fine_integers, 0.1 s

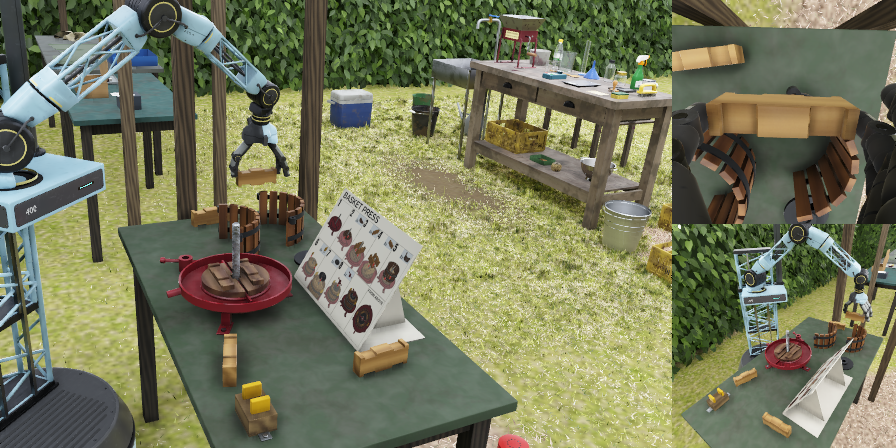R 427 695 196, -13 13 -98, 73 69 0, 128, tips 0 -78 176, 30 95 175, 0 74 179, -30 96 176. Base. Camera 1347 -1261 909, -28 88 -38, 94 33 6
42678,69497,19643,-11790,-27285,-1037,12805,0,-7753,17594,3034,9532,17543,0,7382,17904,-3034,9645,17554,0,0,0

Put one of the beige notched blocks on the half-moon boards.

44681,64470,21309,-11670,-27335,-1021,11303,0,-4790,17810,3034,9420,17620,0,3005,17838,-3034,9414,17630,-13,0,-1
